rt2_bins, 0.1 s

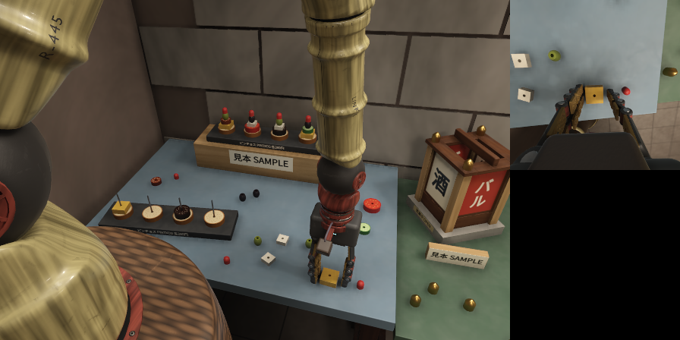R 464 -212 21, 0 0 -100, -2 -100 0, 51. Base. Camera -76 -282 685, 75 32 -58, 36 -93 -5

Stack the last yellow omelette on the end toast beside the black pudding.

0 128 128 128 128 128 128 196 128 128 128
